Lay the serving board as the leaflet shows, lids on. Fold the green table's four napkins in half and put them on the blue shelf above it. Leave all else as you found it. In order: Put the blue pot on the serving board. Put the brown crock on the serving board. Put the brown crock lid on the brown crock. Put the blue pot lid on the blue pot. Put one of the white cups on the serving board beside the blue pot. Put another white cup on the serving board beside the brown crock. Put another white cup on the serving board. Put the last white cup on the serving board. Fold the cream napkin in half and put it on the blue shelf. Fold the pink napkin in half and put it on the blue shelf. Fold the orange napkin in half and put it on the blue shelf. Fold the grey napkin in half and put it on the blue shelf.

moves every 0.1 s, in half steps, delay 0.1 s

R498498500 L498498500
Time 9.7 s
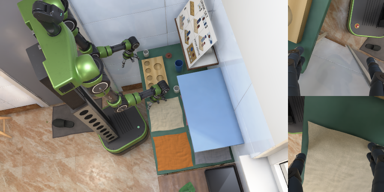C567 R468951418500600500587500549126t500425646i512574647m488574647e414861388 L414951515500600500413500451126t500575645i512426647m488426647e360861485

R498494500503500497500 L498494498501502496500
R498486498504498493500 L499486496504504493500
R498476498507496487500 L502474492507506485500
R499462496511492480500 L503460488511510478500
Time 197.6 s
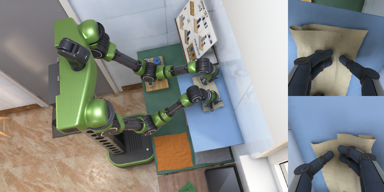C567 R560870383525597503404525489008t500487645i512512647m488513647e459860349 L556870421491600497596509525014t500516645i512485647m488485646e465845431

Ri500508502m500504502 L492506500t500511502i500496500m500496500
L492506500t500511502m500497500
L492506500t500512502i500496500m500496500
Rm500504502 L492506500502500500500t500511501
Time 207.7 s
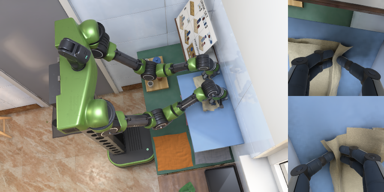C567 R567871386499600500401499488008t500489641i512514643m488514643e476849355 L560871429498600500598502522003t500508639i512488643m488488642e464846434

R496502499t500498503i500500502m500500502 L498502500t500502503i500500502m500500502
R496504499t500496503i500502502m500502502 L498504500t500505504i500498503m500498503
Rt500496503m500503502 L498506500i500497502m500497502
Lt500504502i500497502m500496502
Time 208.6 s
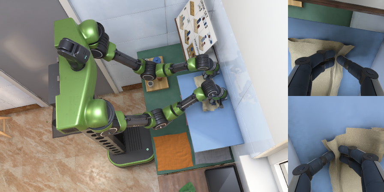C567 R566871386499600500401499488009t500488643i512513645m488514645e476849355 L560871429499600500598501522003t500510643i512490644m488490644e464846434

R498508500t500492503i500505502m500505502 Lt500510503m500492503
Rt500492503i500505502m500505502 Lt500509502i500491502m500492502
R498508500t500492503i500505502 L498510502t500508502i500492502m500492502
Rt500492502i500505501m500504501 L498508502t500508502i500492502m500492502
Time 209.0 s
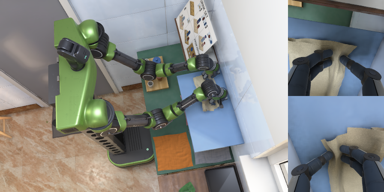C567 R566870386499600500401499488015t500484644i512516646m488517646e476848355 L560870429499600500598501522015t500517644i512484646m488485646e464846434

R500508500t500496502i500502501m500502501 Lt500505501i500496501m500496501
Rt500502500i500498500m500498500 Lt500496499i500504499m500504499
Rt500508497i500493498m500494498 Lt500486496i500511497m500511497
R498508500t500512495i500489496m500490496 L498508500t500478491i500518494m500518494
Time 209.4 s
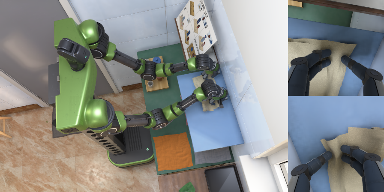C567 R567870386499600500401499488016t500484645i512517646m488518646e476848355 L560870429499600500598502522017t500518644i512483646m488484646e464846434

Rt500509497i500492498m500492498 Lt500481491i500516494m500516494
Rt500503500i500497500m500497500 Lt500491496i500509497m500509497
Rt500498501i500500501m500501501 Lt500498500i500503500m500503500
Rt500497502m500502501 Lt500501502i500500501m500500501
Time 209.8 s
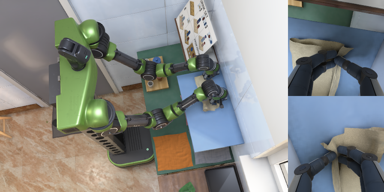C567 R567871386499600500401499488001t500492642i512511644m488510644e476849355 L561871429498600500598502522000t500505640i512493643m488494643e464846434

Rt500497502i500501501m500502501 Lt500503503i500498502m500498502
Rt500497502i500502501m500503501 Lt500504503i500497502
Rt500496502i500502501m500503501 Lt500504502m500497502
Ri500502501 Lt500504502i500497502
Rm500502501 Li500497502m500497502
Rt500496502i500502501 Lt500504502i500497502
hold
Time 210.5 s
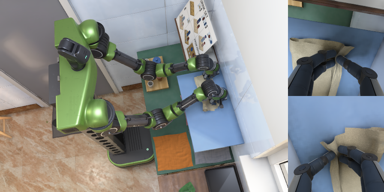C567 R567871386499600500401499488006t500489644i512512645m488513645e476849355 L560870429498600500598502522000t500510643i512492645m488492645e464846434

Rt500502500i500498500m500497500 Lt500498500i500501500m500502500
R498504500t500510496i500491497m500491497 Lt500489495i500508497m500508497
Rt500519490i500484493m500484493 Lt500481489i500515493m500515493
R498504500t500520489i500482492m500484493 Lt500481489i500515493m500515493
Rm500486494
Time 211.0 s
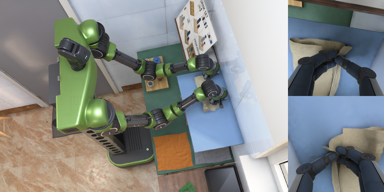C567 R566871386499600500401499488000t500496641i512507644m488507643e476849355 L560871429498600500598502522000t500506642i512495644m488495644e464846434

R498504500
Ri500486494
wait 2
R500496498 L498496502
R500488498 L496488501500500498500
R498474498501500496500 L494474501501500496500
R495460497501502494500t500516491 L490460500502500492500m500514493
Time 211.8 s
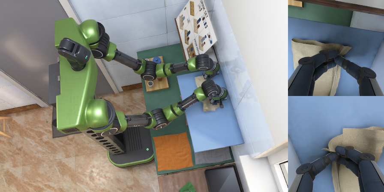C567 R567870386498600500401498488000t500496641i512507644m488506644e476849355 L560870429498600500598502522000t500505642i512495644m488495644e464846434

R489448495502502490500 L484448498502500490500
R483442494501500488500 L478444497503500486500
R481442494501500486500 L476444497503500486500
R479446493501500486500 L478448497503500486500
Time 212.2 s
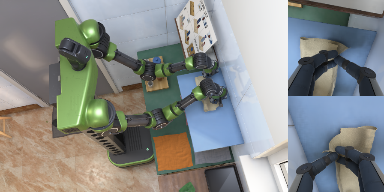C567 R566863386503600501401503489000t500496641i512507644m488506644e475849355 L559863428504600501598496521000t500505642i512495644m488495644e463847433

R483456494501500488500 L482456498502498490500
R487466495 L486466499502498492500
R493478496 L490478500
R495486497500500498500
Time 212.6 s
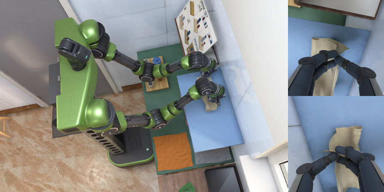C567 R563857385509600501401509489000t500496641i512507644m488506644e474850355 L556856428510600502597490522000t500505642i512495644m488495644e461849433

hold
hold
hold
hold
R494490499501500496500 L492490500501500496500
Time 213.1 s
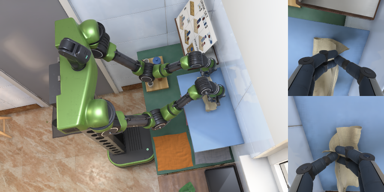C567 R563856385510600502401510489000t500496641i512507644m488506644e474850355 L556855428510599502597490522000t500505642i512495644m488495644e461849433

R488480499499500494500 L485480501501500494500
R478464499501500488500 L478464499503498488500
R470450497502500484500 L469450499503498486500
R462436498502500480500i500486493 L464436498504496482500
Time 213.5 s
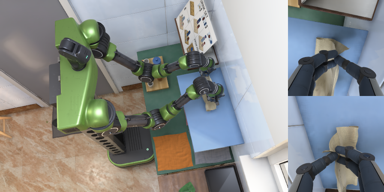C567 R562853385513599502402513489000t500496641i512507644m488506644e473851355 L554853427514599503597486522000t500505642i512495644m488495644e460850432

R457428499503500478500 L459428499505496479500
R457422501501500476500 L459424499507496477500
R461420502501502476500 L461420500507496477500
R467416503502502474500 L467418501508496475500
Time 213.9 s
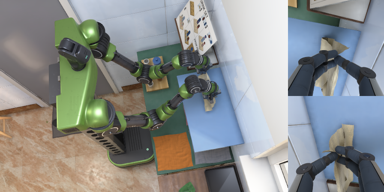C567 R556842385525597503404525489000t500496641i512507644m488506644e469853356 L549842427524597506594475523000t500505642i512495644m488495644e457852431

R470414504502500474500 L470416504508496475500
R474414505502500472500 L474416505506498473500
R476416505502500472500 L476414505506498473500
R478420505504500472500 L478418505506498473500
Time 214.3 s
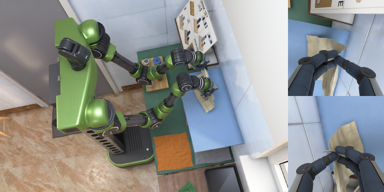C567 R552829386538592504408539490000t500496641i512507644m488506644e468853358 L545829428537592510589462524000t500505641i512495644m488495644e456852429

R478426505504500474500 L480426506508498475500i500514493
R483438504502500480500 L483438504507498479500
R485452503502500484500 L487452503505498485500
R491468502 L491468502502500490500
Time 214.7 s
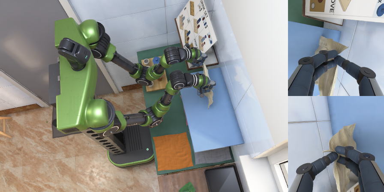C567 R550818387550586506414550490000t500496641i512507644m488506644e468853360 L543818429549586513583450523000t500505641i512495644m488495644e456852428

hold
R496492499 L496492501
hold
hold
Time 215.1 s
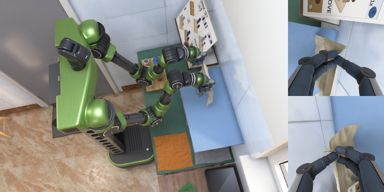C567 R549815387553585506416553491000t500496641i512507644m488506644e468852361 L542815429551585514582447522000t500505641i512495644m488495644e457851427

hold
hold
hold
hold
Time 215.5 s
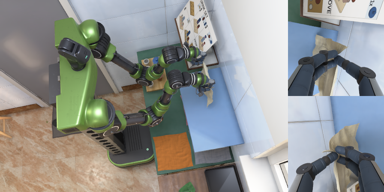C567 R549815387553585506416553491000t500496641i512507644m488506644e468852361 L542815429551585514582447522000t500505641i512495644m488495644e457851427

hold
hold
hold
hold
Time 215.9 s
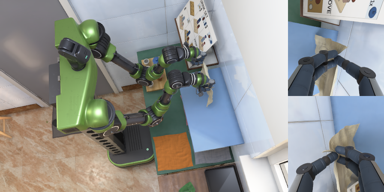C567 R549815387553585506416553491000t500496641i512507644m488506644e468852361 L542815429551585514582447522000t500505641i512495644m488495644e456851427

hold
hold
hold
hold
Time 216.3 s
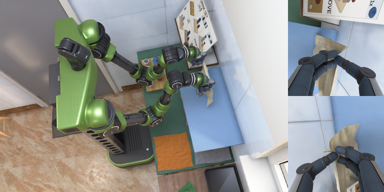C567 R549815387553585506416553491000t500496641i512507644m488506644e468852361 L542815429551585514582447522000t500505641i512495644m488495644e456851427

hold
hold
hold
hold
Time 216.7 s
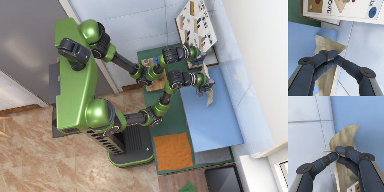C567 R549815387553585506416553491000t500496641i512507644m488506644e468852361 L542815429551585514582447522000t500505641i512495644m488495644e457851427

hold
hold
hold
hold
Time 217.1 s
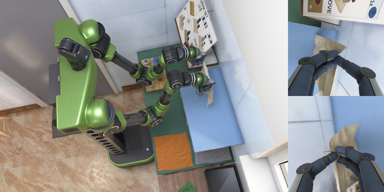C567 R549815387553585506416553491000t500496641i512507644m488506644e468852361 L542815429551585514582447522000t500505641i512495644m488495644e457851427

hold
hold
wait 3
R493504503500500498500 L491504502500500498500
R487510503501500496500 L487512505
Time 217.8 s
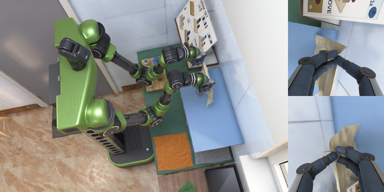C567 R549815387553585506416553491000t500496641i512507644m488506644e468852361 L542815429551585514582447522000t500505641i512495644m488495644e457851427

R480522508501500494500 L480522508501502494500
R477530509500500492500 L479532512503502495500
R488542510500500492500 L487542512504502493500
R500548508500500492500 L500548510502500492500
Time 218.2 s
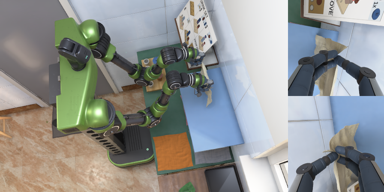C567 R547818388555584506417555491000t500496641i512507644m488506644e464855360 L540818430553584514581445521000t500505641i512495644m488495644e453854428

R519550506502500492500 L519550508502500492500
R533548507502500490500 L533550507502500490500
R544546506502500490500 L543546508502500490500
R548544506501500488500 L545544508503500488500
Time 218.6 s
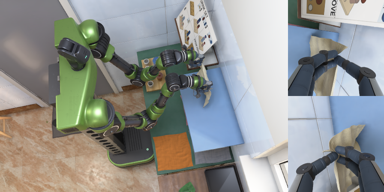C567 R549825389558581506419559491000t500496641i512507644m488507644e458859357 L542825431556581515579442521000t500505641i512495644m488495644e446859431

R548542506503500488500 L545542508505500489500
R546542506505500489500 L545544508507500489500
R544544506507500487500 L545544508508500490500
R546546506507500487500 L546546506509500488500
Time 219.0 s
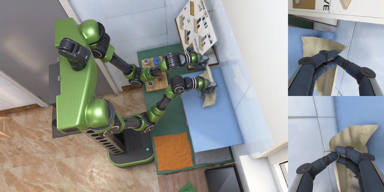C567 R557832390563578507423563492000t500496641i512507644m488507644e456861354 L550832432561578517575437519000t500504641i512495644m488495644e443861432

R546546506507500487500 L546546506509502488500
R546546506509500488500 L546546506511502488500
R546546506509500488500 L543546508510502490500
R543546508509500488500 L543546508510500490500
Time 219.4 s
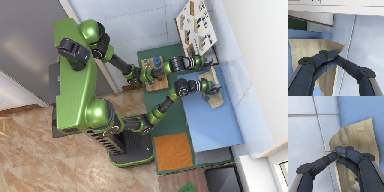C567 R564839392567573510427568494000t500496641i512507644m488507644e453862351 L557839434565573520572432516000t500504641i512495644m488495644e440862433

R543546508508500490500 L543548508510500490500
R542548505508500490500 L543548508510500490500
R540546505510500492500 L539546507510502492500
R536542504508500492500 L536542506510502494500
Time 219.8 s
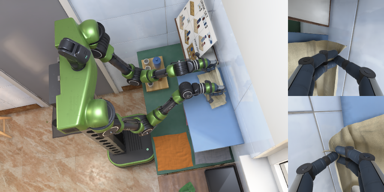C567 R572846393571569513431572498000t500496641i512507644m488507644e453863350 L564846435568569524568428512000t500504641i512495644m488495644e440862434

R530534505508500493500 L527534506507500495500
R522526503505500495500 L521526505505500495500
hold
L506506501
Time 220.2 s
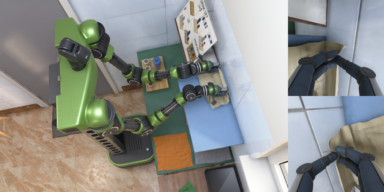C567 R577852394574566516433575501000t500496641i512507644m488507644e453863349 L570852436570566526566426508000t500504641i512495644m488495644e440862434

R500502500
hold
hold
hold
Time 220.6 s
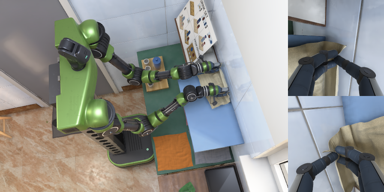C567 R578853394574565516434575501000t500496641i512507644m488507644e453863349 L571853436571565527566425508000t500504641i512495644m488495644e440862434

R495500497 L494502499
R491504496 L488504497
R487508493498498500500 L481508494
R482512490 L475512492498498500500
R478516489496496499500 L470516489496498499500
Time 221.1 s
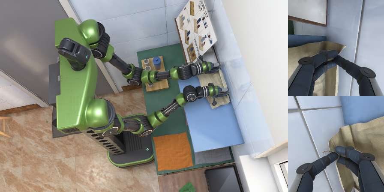C567 R577854393574565516434575501000t500496641i512507644m488507644e452863349 L570854435571565527566425508000t500504641i512495644m488495644e439862434

R476520487496496499500 L466518488
R474522486494496499500 L464520486496498499500
R474520486494496501500 L464522486494498501500
R474522488494496501500 L464522488494496501500
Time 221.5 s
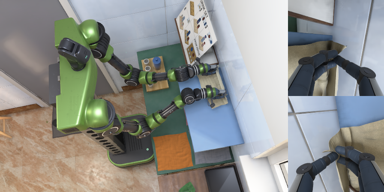C567 R574857392574565517434575498000t500496641i512507644m488507644e449865347 L565857434571565526565425510000t500504641i512495644m488495644e435864434

R474522490493494503500 L465524490493496503500
R475524490493494503500 L465524490493496503500
R474524490493494503500 L466524488493498503500
R473522492493496503500 L466524488491498502500
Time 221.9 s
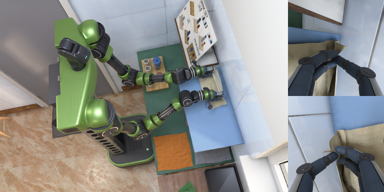C567 R571861390573567516434574494000t500496641i512507644m488507644e445866345 L560860432570567525566426513000t500504641i512495644m488495644e430866434

R473522492493496503500 L465524490491498502500
R473520494493496503500 L467522491492496500500
R475518494493498503500 L469520493494496501500
R479516495494498501500 L475516494494496501500
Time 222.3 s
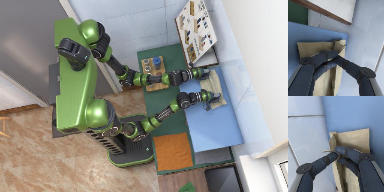C567 R567864389572568516433573489000t500496641i512507644m488507644e441868343 L555864430569569523566427517000t500504641i512495644m488495644e426867435

R484514497496498501500 L479512495
R490508498 L486508497
hold
hold
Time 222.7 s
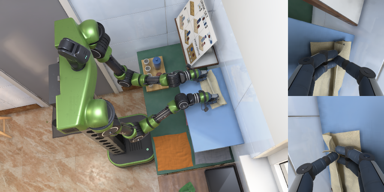C567 R564867388571569515432572487000t500496641i512507644m488507644e439868342 L552867429569569522566428520000t500504641i512495644m488495644e423868435

hold
R495498497 L493498496
R491498494498500502500 L487496493498500500500
R485498493 L481496492
R481498494 L477498495
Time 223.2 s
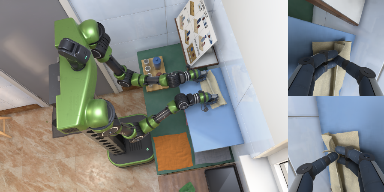C567 R564867388571569515432572486000t500496641i512507644m488507644e438868342 L552867429568569522566428521000t500504641i512495644m488495644e422868435

R480498496500500500500 L476500497
R480498498 L478502497
hold
hold
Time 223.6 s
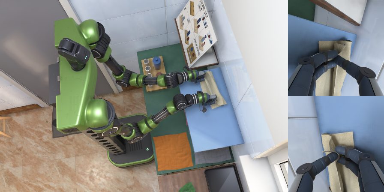C567 R561867387570570514432572486000t500496641i512507644m488507644e436869341 L548867428569569522566428521000t500504641i512495644m488495644e420869435

hold
hold
R494498499500504500500i500486494 L496496499500502500500t500484491m500514493
R492496498500506500500t500509495i500491496m500492496 L496494499500504500500t500490495i500508496m500509496
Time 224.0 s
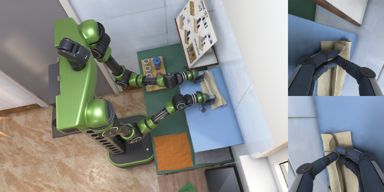C567 R561867387570570514432572486000t500496641i512507644m488507644e436869340 L548867428569570522566428521000t500504641i512495644m488495644e419869435

R490494500500508500500t500494502i500504501m500504501 L492490500t500505501i500495500m500495500
R488492499t500488504i500508502m500509502 L490490500t500511504i500491502m500491502
R486490499t500481504i500515502m500515502 L486490499t500519504i500484502m500483502
R482490498t500485503m500513502 L482492498m500486502
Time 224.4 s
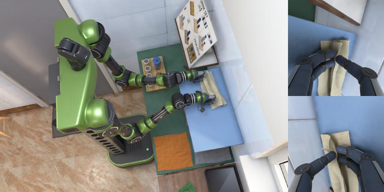C567 R559866387571570512431572489006t500489644i512511645m488511645e435869341 L547866427569570520567428520004t500511643i512489645m488490645e419869436

R474492496t500492501i500508501m500507501 L476492497t500509501i500492501m500492501
R468494495i500502500 L468494495t500502500
R461496493 L461494493
R453496492 L453496492
